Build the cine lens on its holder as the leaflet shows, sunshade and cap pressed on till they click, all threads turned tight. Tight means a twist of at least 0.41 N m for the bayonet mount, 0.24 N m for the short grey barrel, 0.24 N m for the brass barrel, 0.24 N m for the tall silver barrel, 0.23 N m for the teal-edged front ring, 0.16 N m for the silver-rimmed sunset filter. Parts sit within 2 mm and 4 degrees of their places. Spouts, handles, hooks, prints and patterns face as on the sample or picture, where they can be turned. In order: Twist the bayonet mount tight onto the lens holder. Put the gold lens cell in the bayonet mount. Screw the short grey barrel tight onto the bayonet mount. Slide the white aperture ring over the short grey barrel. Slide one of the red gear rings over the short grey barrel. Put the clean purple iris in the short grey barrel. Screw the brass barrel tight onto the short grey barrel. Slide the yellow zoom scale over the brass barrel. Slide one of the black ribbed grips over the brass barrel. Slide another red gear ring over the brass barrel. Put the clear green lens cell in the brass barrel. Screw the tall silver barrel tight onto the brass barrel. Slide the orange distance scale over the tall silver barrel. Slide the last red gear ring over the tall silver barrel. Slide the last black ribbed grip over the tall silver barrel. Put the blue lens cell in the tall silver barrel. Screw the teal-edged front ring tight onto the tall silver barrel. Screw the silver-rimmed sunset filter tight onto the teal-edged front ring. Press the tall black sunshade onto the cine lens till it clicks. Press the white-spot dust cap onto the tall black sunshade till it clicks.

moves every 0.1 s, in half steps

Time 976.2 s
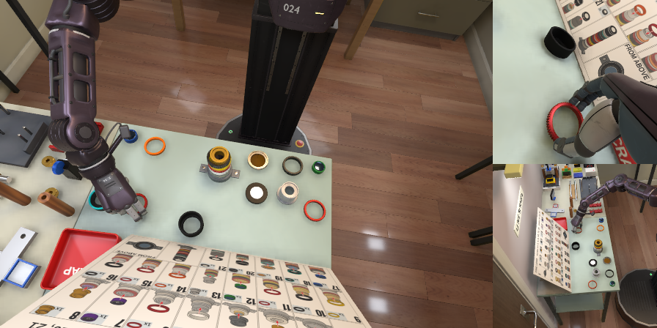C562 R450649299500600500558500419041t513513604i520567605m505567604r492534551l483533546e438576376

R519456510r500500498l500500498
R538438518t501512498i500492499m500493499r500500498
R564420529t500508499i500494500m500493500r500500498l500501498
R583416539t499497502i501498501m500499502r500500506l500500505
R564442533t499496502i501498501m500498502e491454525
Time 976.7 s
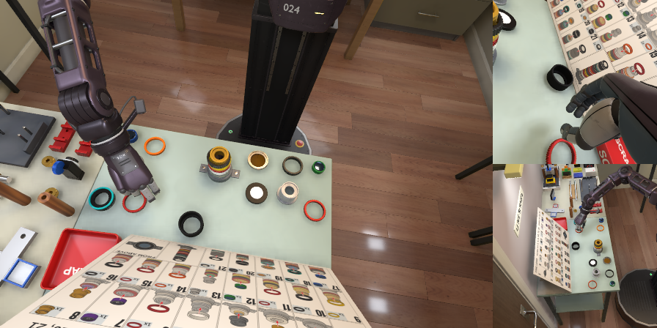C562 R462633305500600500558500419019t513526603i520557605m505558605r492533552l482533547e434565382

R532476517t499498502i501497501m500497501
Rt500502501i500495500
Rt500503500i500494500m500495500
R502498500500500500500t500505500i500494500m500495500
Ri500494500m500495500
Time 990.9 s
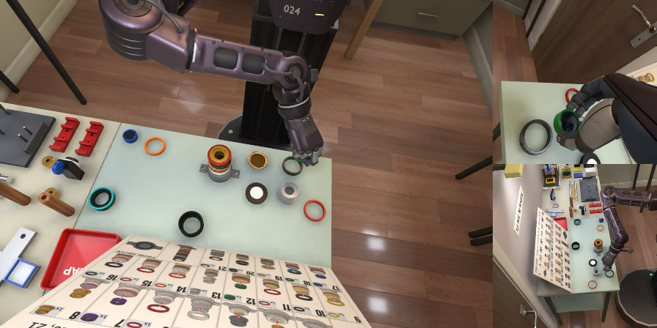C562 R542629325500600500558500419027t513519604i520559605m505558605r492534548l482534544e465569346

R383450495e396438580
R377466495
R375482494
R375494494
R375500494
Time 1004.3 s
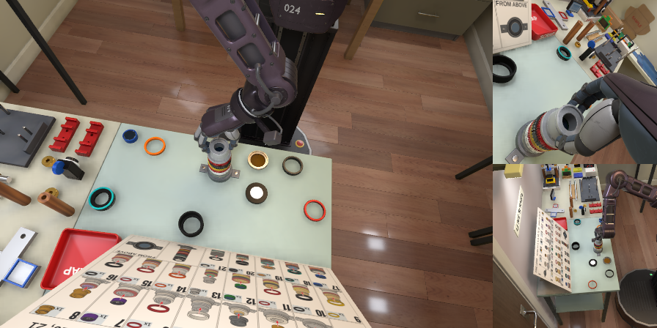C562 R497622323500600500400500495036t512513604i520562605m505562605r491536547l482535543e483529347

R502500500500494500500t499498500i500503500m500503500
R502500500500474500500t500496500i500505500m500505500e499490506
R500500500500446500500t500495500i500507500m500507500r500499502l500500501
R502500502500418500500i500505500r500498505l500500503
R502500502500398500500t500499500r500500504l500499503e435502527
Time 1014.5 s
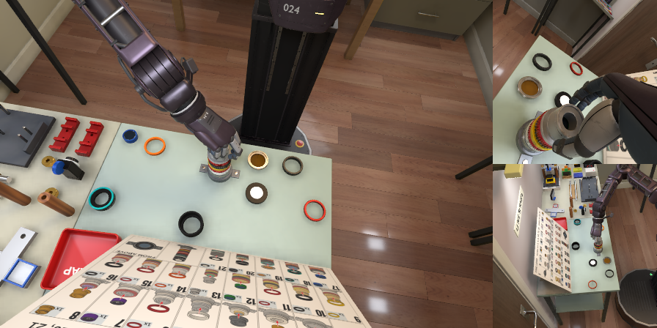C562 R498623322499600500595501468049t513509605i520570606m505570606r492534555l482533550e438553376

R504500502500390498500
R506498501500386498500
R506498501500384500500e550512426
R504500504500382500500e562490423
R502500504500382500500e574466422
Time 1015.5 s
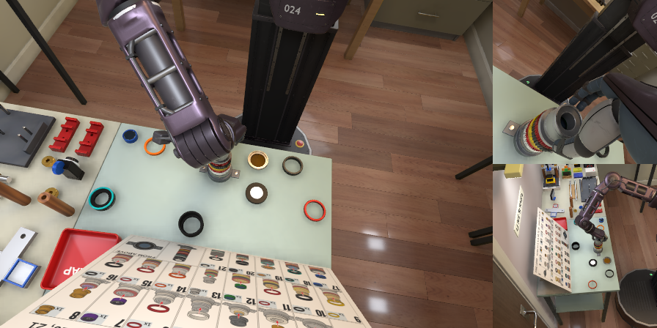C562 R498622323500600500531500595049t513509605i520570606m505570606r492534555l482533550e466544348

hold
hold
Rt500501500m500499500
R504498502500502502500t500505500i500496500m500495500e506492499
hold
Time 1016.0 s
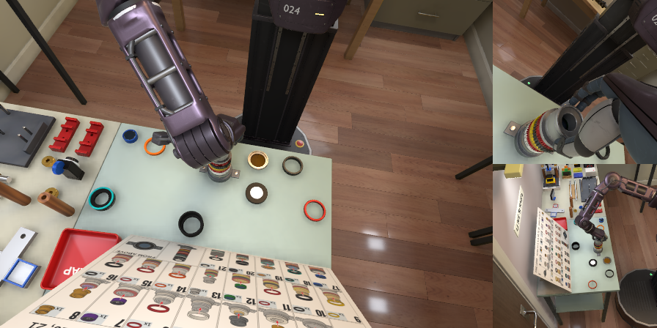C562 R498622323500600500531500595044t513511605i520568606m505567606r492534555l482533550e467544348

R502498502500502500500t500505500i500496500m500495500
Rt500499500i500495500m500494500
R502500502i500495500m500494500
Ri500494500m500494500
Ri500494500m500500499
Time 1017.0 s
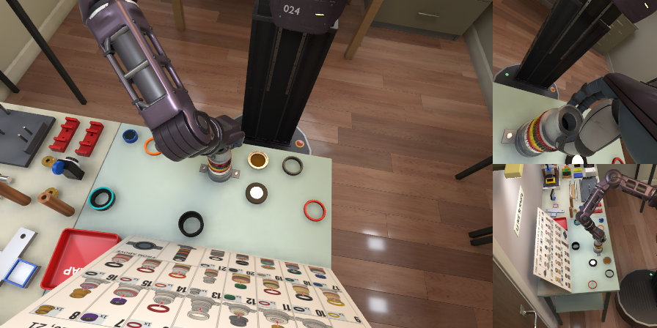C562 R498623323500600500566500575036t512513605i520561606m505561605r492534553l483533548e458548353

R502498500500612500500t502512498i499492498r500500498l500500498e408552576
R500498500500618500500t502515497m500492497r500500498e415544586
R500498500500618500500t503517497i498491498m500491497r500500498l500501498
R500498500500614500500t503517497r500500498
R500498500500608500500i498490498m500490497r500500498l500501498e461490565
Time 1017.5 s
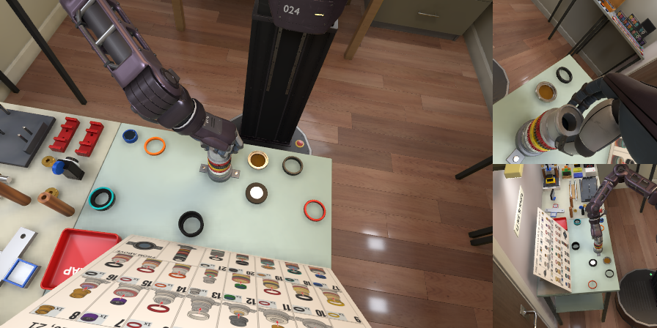C562 R498623322499600500599501490036t513513604i520562605m505561605r492534550l482534545e441555371

R500500500500600500500r500500498
R500500502498590500500
R500498504500578500500e500456518
R503498506500570500500r499501499l500501499e496488517
R502500504502568500500e484532520
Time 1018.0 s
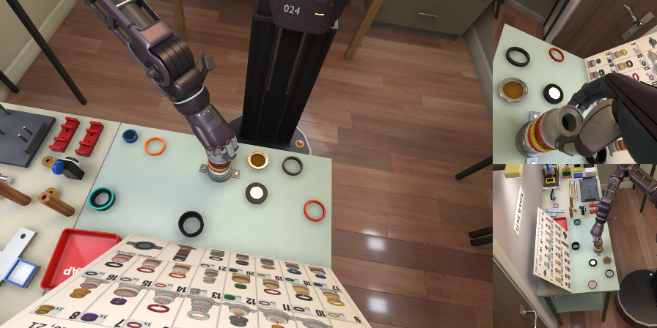C562 R498623322500600501570500429036t512513604i520561605m505561605r492534548l482535543e437549378

R502500504500582502500e480564516
R500498504500600502500
R500498504498612502500t504517497r500501499
R500498504498616502500e531516438
R502498504498618502500e555476410
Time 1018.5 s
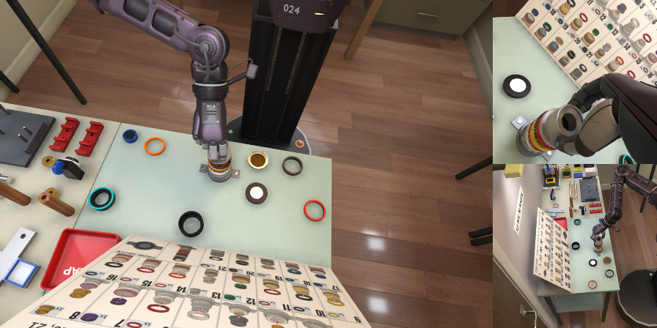C562 R497623322501600501493501400036t513513604i520562605m505561605r491535547l482535543e438560375

R507500505500616502500e596416385
R505498506500616502500e630370385
R502498504500616504500e648372403
R501498506503620506500e649400425
R503498506503616506500e639426447
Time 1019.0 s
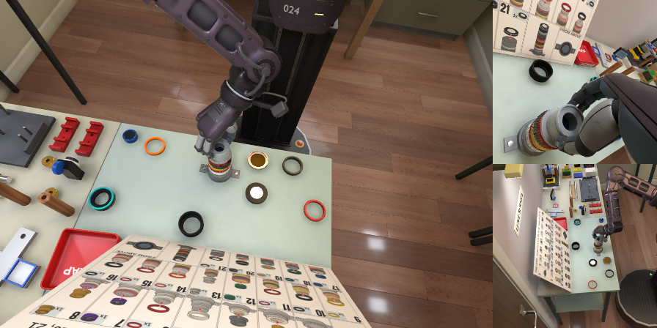C562 R497623323501600500414501449036t512514604i520562605m505561605r491535547l482535543e465537351

R502496504502602504500e617442467
R504496504500582502500e578468481
R504496502500552502500
hold
hold
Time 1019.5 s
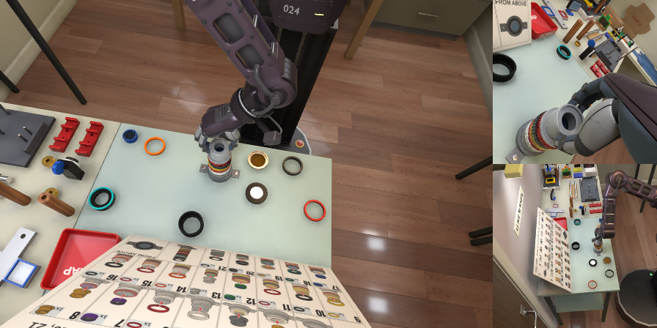C562 R497623323501600500400501496036t513514604i520562605m505561605r491535547l482535543e481530347

hold
Rt501509499i499494499m500494499
R502498502500496502500t500501500i500499500m500499500
Rt500498500i500502500m500502500
R502498502500494502500t500496500i500504500m500504500
R502498500500472500500t500494500i500506500m500507500r500500501l500500501
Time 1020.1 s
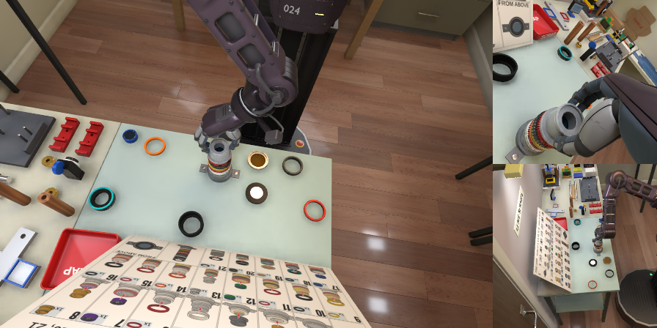C562 R498623323500600500400500492042t513511604i520566606m505565606r491535547l482535543e482530347

R500498500500444500500t500497500i500506500m500507500r500500503l500498502
R500498500500414500500i500503500m500504500r500499503l500499502e476480521
R500498502500392502500r500499506l501498504e449490530
R502498502500382502500r500499504l500500503e404518541
R502500502500378500500r500500503l500500502e366546559
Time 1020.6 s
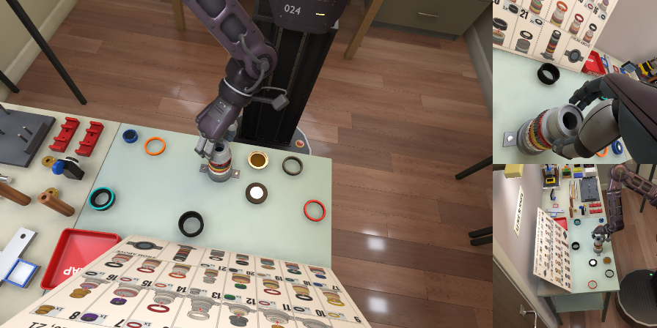C562 R498622323500600501436500424049t513508604i520570606m505570606r492534553l482533547e471529352

R502500500500380498500r500500502l500500501e352568580
R502500500500378498500l500500501e354582600
R502498498498382500500l500500501e379580604
R502498498498382500500r500500501l500500501e412564594
R502498498498402500500
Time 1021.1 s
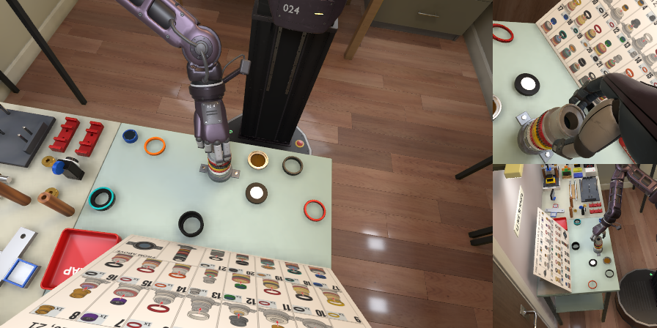C562 R498623323499600501528501404049t513508604i520570606m505570606r492534555l481533549e441545373

R502498498498420498500l501500501
R502498498500436498500t499501500e507468505
R502500498500440500500e506480499
R502500498500444500500e502496498
R502500498498446500500e494516501
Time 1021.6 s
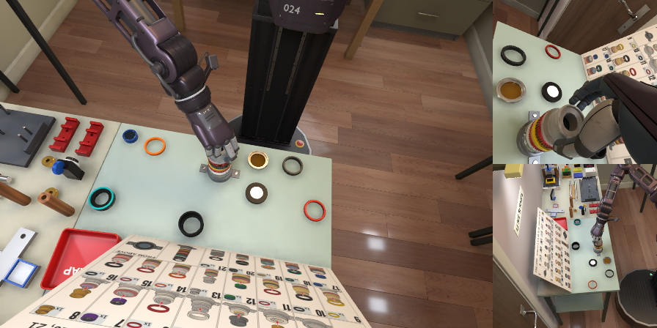C562 R498623322500600501573501432048t512509604i520570606m505570606r492534555l482533549e441542376

R502498500498448500500e485544506
R504498502500446500500
R504500504500442500500e482570504
R504498504500436498500
R502500502500442498500
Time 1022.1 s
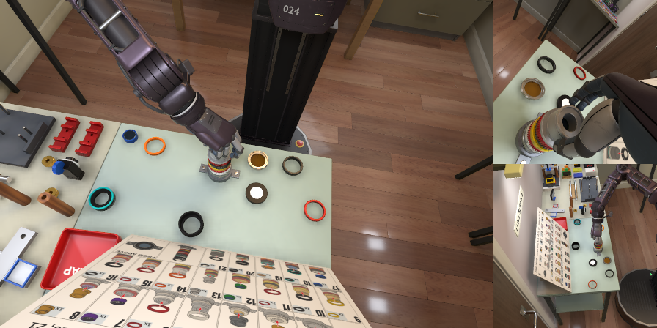C562 R498622323500600500596500472048t512509604i520570606m505570606r492534556l482533549e438554376

R502498502500464498500
hold
hold
hold
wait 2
R502500500
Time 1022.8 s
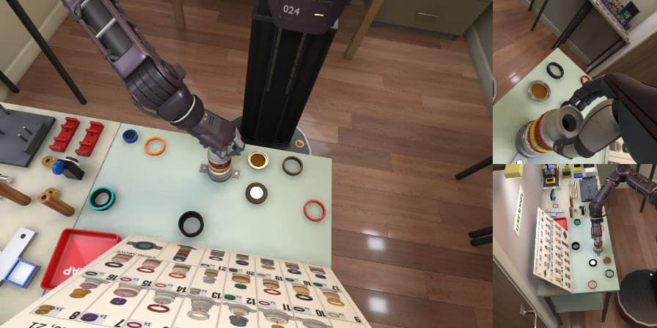C562 R498622323501600500598499482048t512509604i520570606m505570606r492534556l482533549e438557374

R500500500500500502500
hold
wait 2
R502500500500502500500t500505500i500495500m500495500
R502500500500504500500
Rt500505500i500495500m500495500
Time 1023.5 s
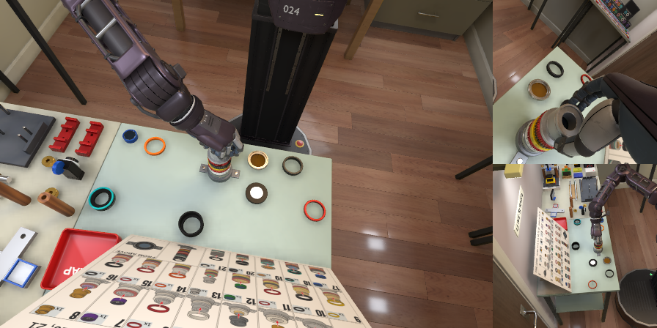C562 R498623322500600500598500481042t512512604i520567606m505567606r492534556l482533549e438557374

R502498502t500501500i500495500m500494500
Rt500499500i500494500m500494500
Rt501500500i500499500m500499500
Rt501506499i499498499m500498499r500500499
R500500502500504500500t501512498i499497499m500497498r500500497l500500498
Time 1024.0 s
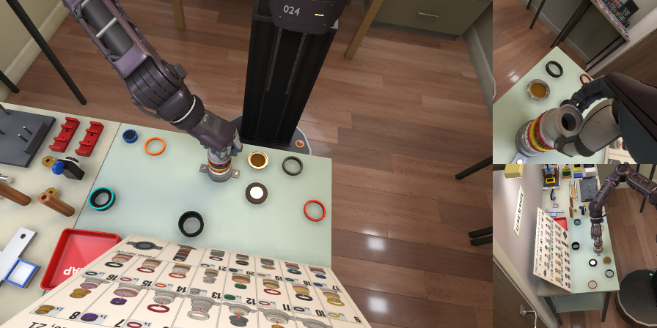C562 R498622322500600500598500481039t512512604i520564606m505563606r492534555l482533549e438556374

R502500502500528500500t501512498i499495499m500495498
R502498500500554500500i500494499m500494498
R500498502500570502500r500500498l501500498e489480527
R500498502500574502500r500500498e489488525
R502498502500576500500i499494499r500500498l500500498
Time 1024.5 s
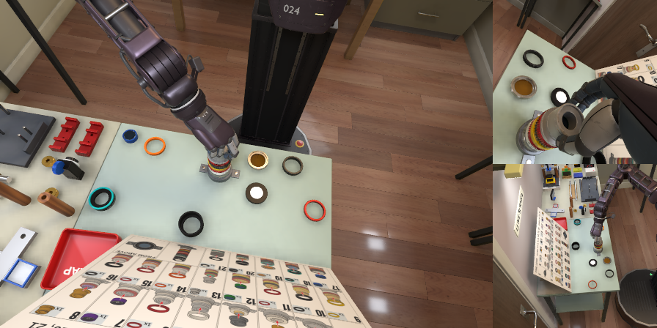C562 R497623322499600501583501444037t512514604i521564605m505563605r492534552l483533546e436553379

R502500502500580500500
R502500502500584500500r500500498l500500498
R502498502498590500500
R500498500498602500500
R500498500498612500500t503510499r500501498l500501499e526520445
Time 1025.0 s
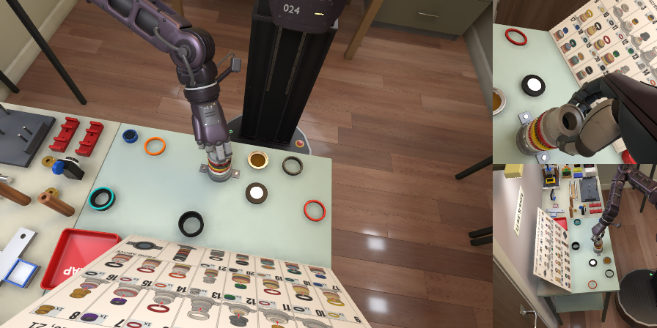C562 R497623323500600501525501403037t511514604i520563605m505563605r492534549l482533544e436558378

R502498500498604500500e539496429
R502498500498584502500e547474429
R500498500500550502500
R500498500500522502500
R500498502t505512499m500495499r500501499l500501499
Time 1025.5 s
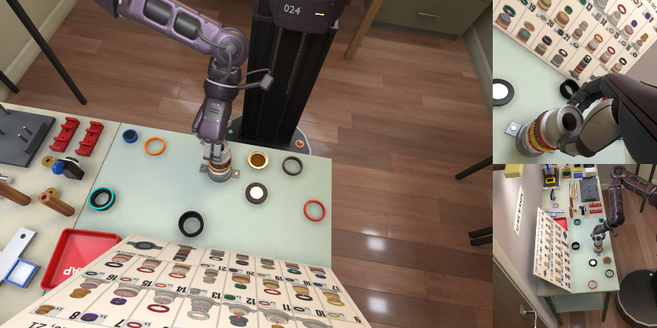C562 R497623322500600500468500405036t510513604i521562605m505562605r492535548l482534543e444556366

hold
hold
R502498500500504500500t507519496i498491499m499491498r500501500l500500501e506488495
Rt508530492i498486497m499486496e506484495
R502498500500504500500t508532490i497484496m499485495
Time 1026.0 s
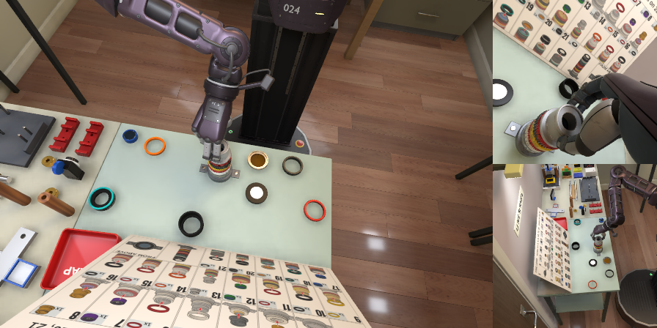C562 R497623323500600500467500406035t511514604i521562605m505562605r492536547l481535543e445554365

R502500500500506502500t508533489i497483496m500484495
R502500502500518502500l500500499e516482482
R502498502500532500500e537462468
R502498500502542500500e550446460
R500498500500542500500e556446462
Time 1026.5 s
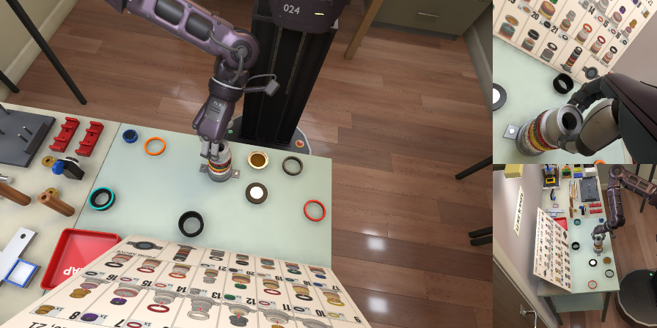C562 R497623323500600500451500413034t510515604i521562606m505562606r492536547l481535543e450548360

R500498500500530502500
hold
Rt511533489m499484494
R500498502500502500500
hold
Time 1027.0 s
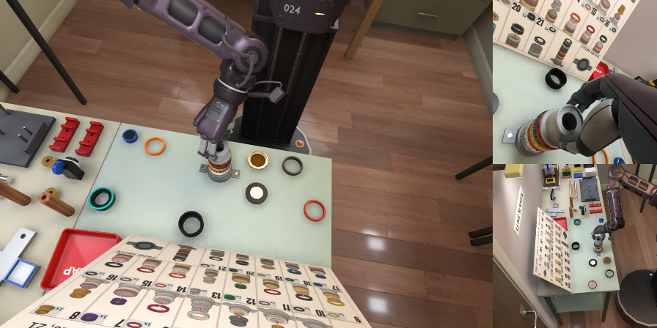C562 R497622323500600500441500419034t509515604i521562606m505562605r492536547l481535543e455544357

hold
R500500500500514500500t512536486i497481494m499483493e519484490
R500498502500526500500t512537486m499482493e532474482
R500498502500524500500
Rt512537486m500483494
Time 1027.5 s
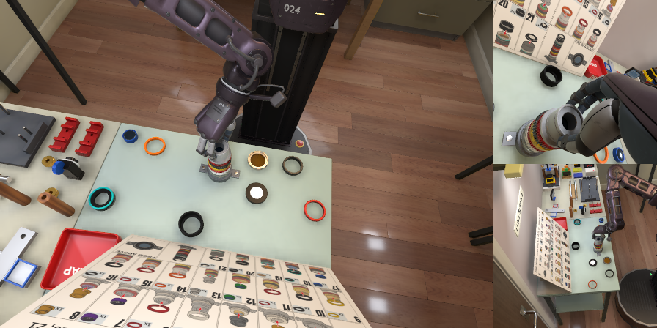C562 R497623323500600500432500426034t510515604i522561605m504561605r492536547l481535543e459540354

hold
hold
hold
R502498500t507520496i497490498m499491498e508490499
R502496500t499500500i499500500m500499500e512482499
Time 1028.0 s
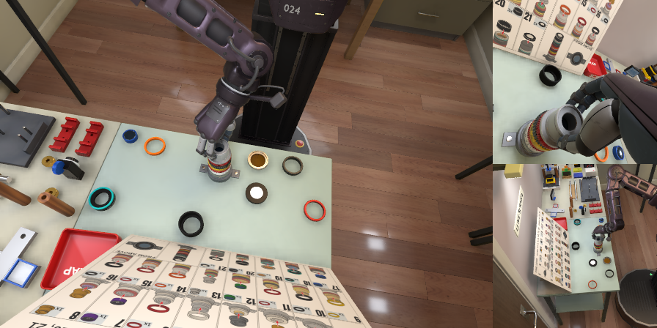C562 R497622323500600500432500427035t509514605i522561605m505562606r492536547l481535543e460540354

R502494502t500498500i500502500m500502500e514478498
R502490502t501497500i500504500m500504500e512478501
R502484502t502491499i500510499m500510499r500500501l500500501e511474505
R502476502t503485499i499515500m500514500r500500503l501497503e511468509
R504466502t503490500i499511500m500511500r500499504l500499503e514456515
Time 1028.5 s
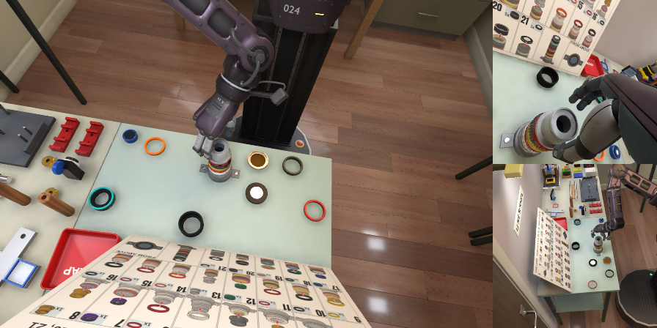C562 R497619323500600500431500427060t511502604i521575605m505574605r492536549l482534544e463534355

R500460502500498500500t502496500r500498506l501499505e504456522
R485470508500486500500t501502500i499500500e476474537
R466486516500470500500l501499503e436502555
R436506525502446500500r500500502l500499502e387538593
R415522533502428500500l500500501e350582641
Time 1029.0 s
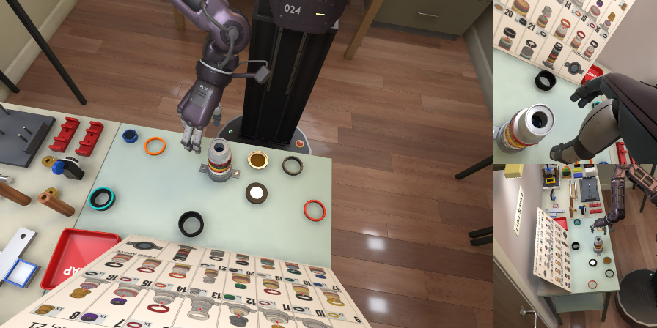C562 R489615326500600501451501413062t512502604i520577605m505577605r492534555l482533549e453531366

R404544541500420500500l500500501e351624679
R404562543498416500500e383648698
R412572540498420500500e429634681
R419574535498426502500e467606644
R431572530498434502500
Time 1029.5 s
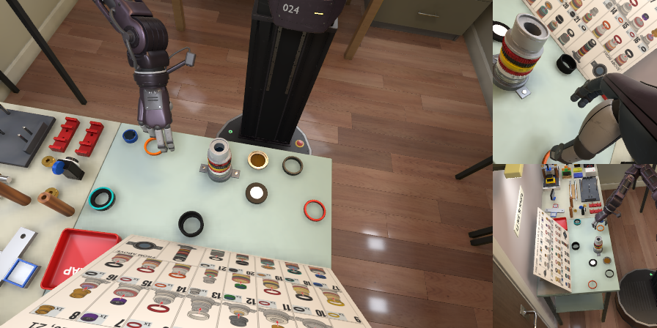C562 R467631335500600501514501401062t512502604i520577605m505577605r492534555l482533550e428560407

R438568525500440502500
R446564520500444500500
R455560515498448500500
R467558512498452500500
R481542506498464502500
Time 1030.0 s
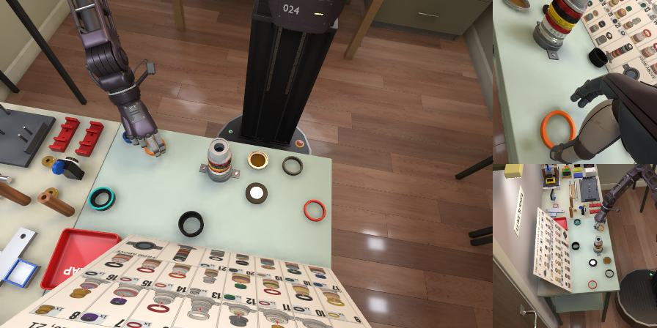C562 R455646339501600500554500416062t512502604i520577605m505577605r492534555l482533550e428566412

R494522501
R502504500
hold
hold
hold
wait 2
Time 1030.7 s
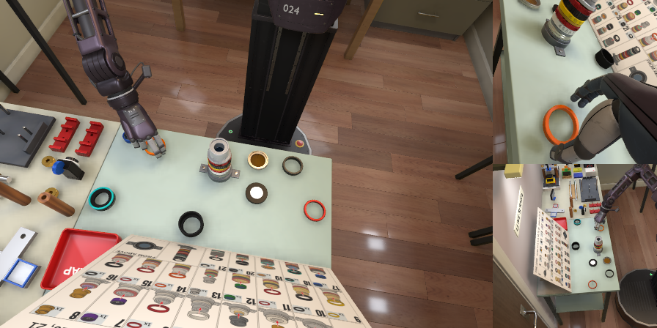C562 R455647339500600500558500418062t512502604i520577605m505577605r492534555l482533550e428565410

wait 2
R504506500
R504514502
R502516502
R502514500
hold
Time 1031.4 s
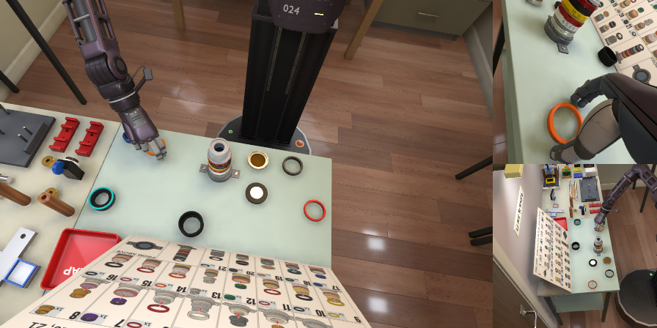C562 R455650339500600500558500418062t512502604i520577605m505577605r492534555l482533550e428565408

hold
hold
R502500502t500507500i500495500m500495500
hold
Rt500506500m500495500
Rt500505500i500495500m500495500
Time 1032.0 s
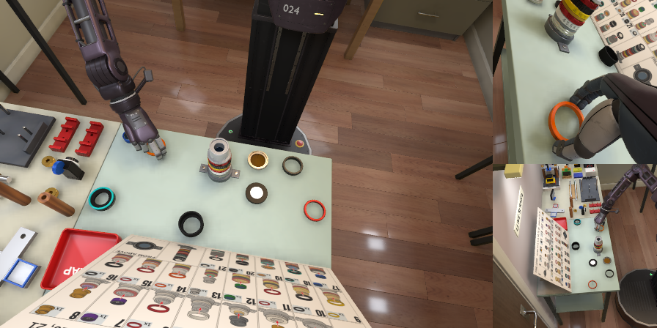C562 R455651339500600500558500418051t513508604i520572605m505572605r492534555l482533550e428565407

Rt500505500i500495500m500495500
Rt500500501i499500500m500495500
Rt500504500i499499500m500499500
Rt501511499i499496500m500497499r500500499l500500499
Rt501517498i500493500m500495499r500500497l501500498
Rt501516498i500492499m500493498
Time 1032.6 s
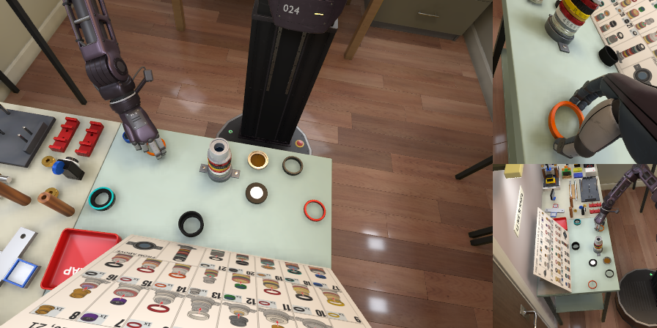C562 R455651339500600500558500418048t513510604i520571606m505571605r492534554l482533549e428566407

R504500500t501516498i500491499m500492498l501500498
R504496500i499491499m500492499r500500498l500500498
R502488500r499500498l500500498
R502472500r499500498l500500498e501506526
R502452502e502510540
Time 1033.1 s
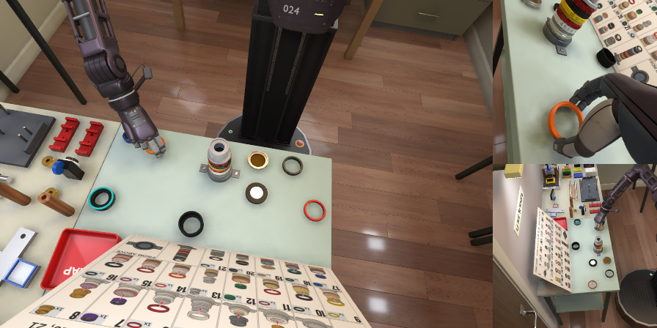C562 R455649339500600500558500419047t513510604i520570605m505570605r491534551l482533546e428566409

R510432499r500500498l500500498e503510544
R521414494
R539408486
R556406478r500501498l500501499
R573414472
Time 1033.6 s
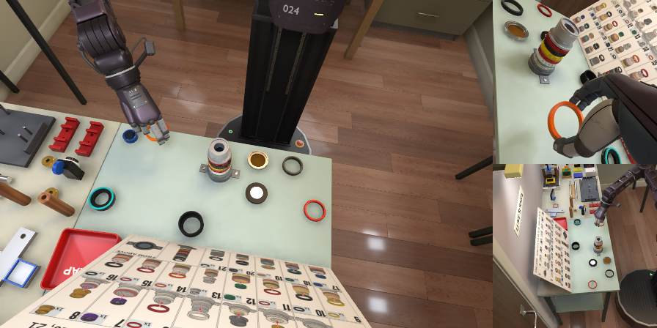C562 R463627336500600500558500418047t513510604i520570605m505570605r492535548l482533544e428566415

R587422466
R599440463e501476432
R604460460e505480419
R606480460e514480406
R604490460
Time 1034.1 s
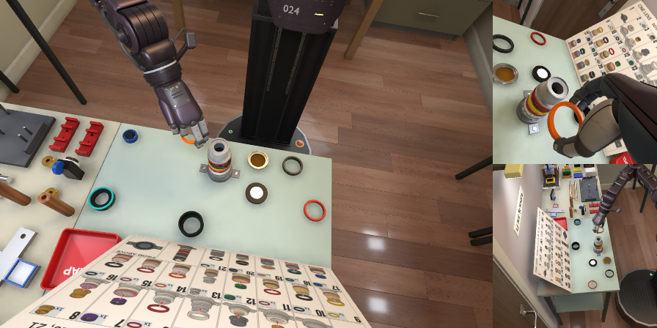C562 R486616327499600500558500419036t513517604i519566605m505566605r492535548l482534543e429560398

R589500466
R568510477t500510498i500493499m500493499r500501499l500501499
R541512486t499497502i501497501m500497501r500499508l500499507
Rt499497502i501498501m500497501
Rt499497502i501498501m500497501
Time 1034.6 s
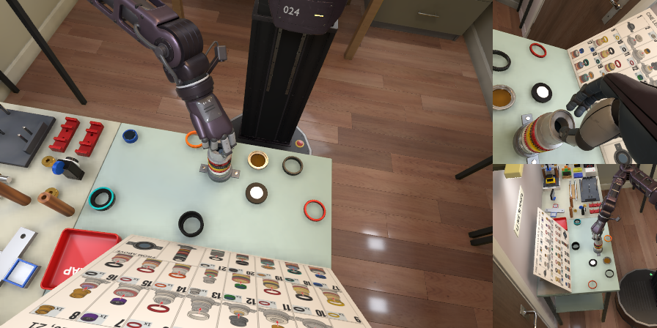C562 R498618323500600500558500418022t513525604i520559605m505560605r492534553l482533548e434558383

Rt500502500i500495500m500496500
Rt500503500i500495500m500495500
R504500500t500504500i500495500m500495500
Ri500495500m500495500
Rt500503500i500495500m500495500
